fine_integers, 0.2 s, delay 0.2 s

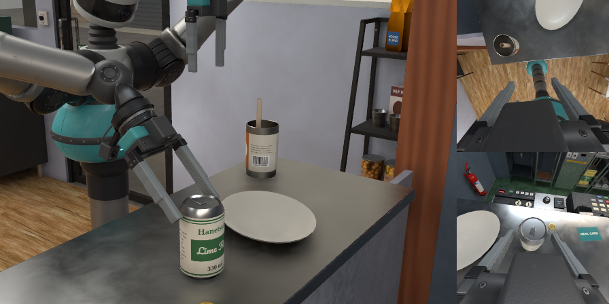R 507 -283 1345, 70 2 -71, 4 -100 1, 80. L 274 45 1488, 0 0 -100, 0 -100 0, 80. Camera 997 -873 1679, -56 77 -31, 81 59 1
50663,-28333,134539,-29021,-558,-11866,8000,27419,4453,148828,31413,-7,3,8000

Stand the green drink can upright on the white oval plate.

53758,-28222,131295,-29028,-587,-11845,8000,27405,4434,148823,31415,-8,-1,8000
